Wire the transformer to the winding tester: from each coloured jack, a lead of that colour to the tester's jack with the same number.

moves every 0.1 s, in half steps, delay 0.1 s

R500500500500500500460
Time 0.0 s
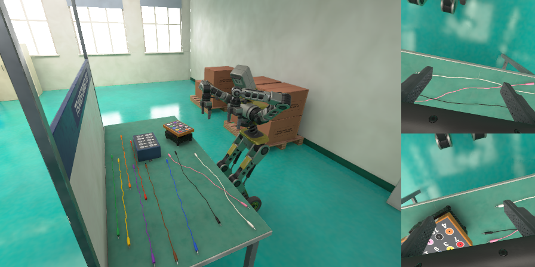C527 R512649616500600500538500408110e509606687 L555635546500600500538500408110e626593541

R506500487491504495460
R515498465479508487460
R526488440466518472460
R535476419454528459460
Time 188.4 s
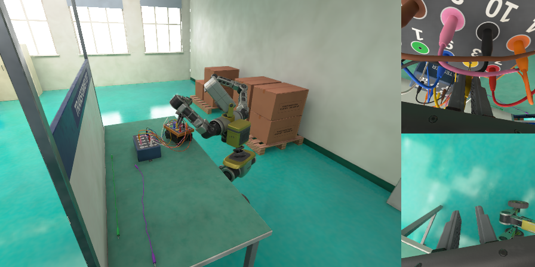C527 R538651742509598518588500453025e599620715 L454674623461582458573500432010e462609578

L500512500
L500510500
L500510500
L500510500
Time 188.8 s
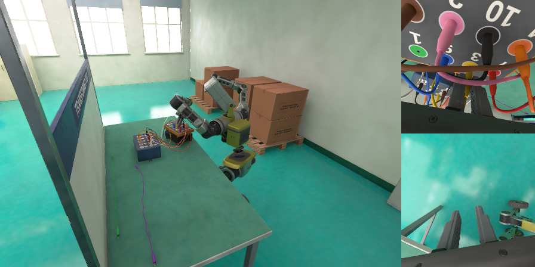C527 R538651742509598518588500453025e599620715 L454676623461582458573500432010e461609579

hold
L500506500502500498500
hold
L500506500
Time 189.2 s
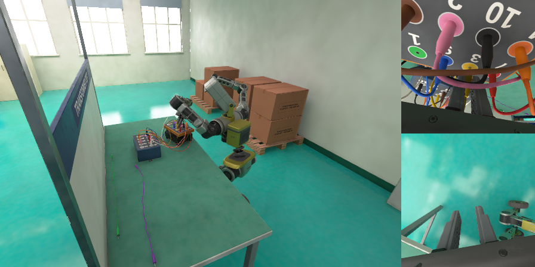C527 R538651742509598518588500453025e599620715 L454676623461582458573500432010e461610579

L500510500
L502518500502500496500
L502526502
L504532502504500494500
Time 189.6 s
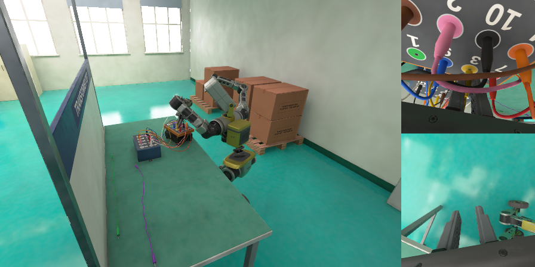C527 R538651742509598518588500453025e599620715 L454677623461582459573501432010e460610579

L504534502
L502534502
hold
hold
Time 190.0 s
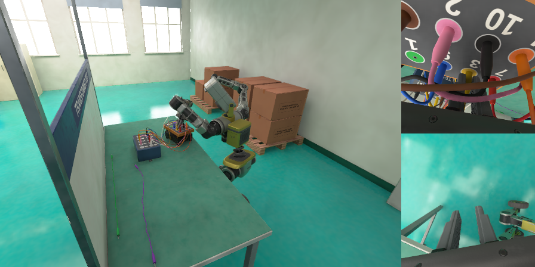C527 R538651741509598519588501453025e599620715 L454679623460582459573501432010e460611580

hold
hold
L502518500502500494500
L500508500500500496500
L500502498
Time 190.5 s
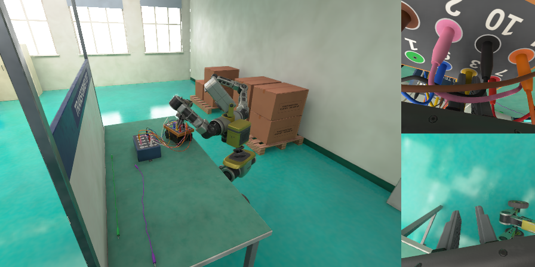C527 R538652742509598518588500453025e599620715 L454679623460582459573501432010e460611580

L500498498500500498500
hold
hold
L500498500500500500514
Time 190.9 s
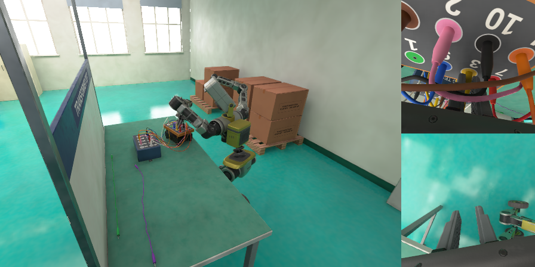C527 R538651742509598518588500453025e599620715 L454679623461582459573501432010e460611579

L500498502
hold
L500496502
L500472502e512484497
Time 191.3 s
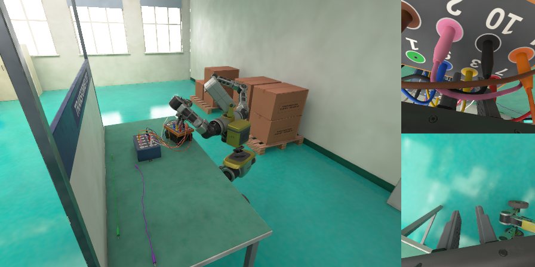C527 R538651742509598518588500453025e599620715 L454679624461582459573501432024e460611579

L502440504500502500500
L498408502496510496500
L488394493492522492500
L461416474489538487500
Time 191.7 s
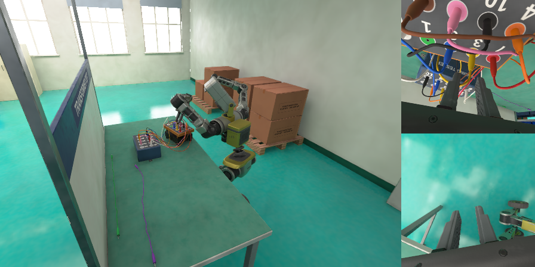C527 R538651742509598518588500453025e599620715 L454664624461583459570498428024e463607577

L432450456483552485500
L413474445479558483500e478528425
L409482441479558485500e480534425
L407484439479558485500e482538427
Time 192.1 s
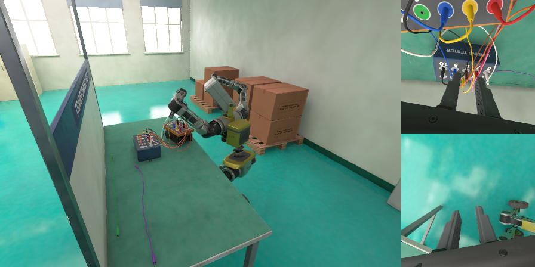C527 R538651742509598518588500453025e600620715 L442654616457583464543484411024e461609564

L405486437477558487500e486540431
L403488437475558489500e491540437
L403488439475558489500e495540444
L405488439475558489500e497536450
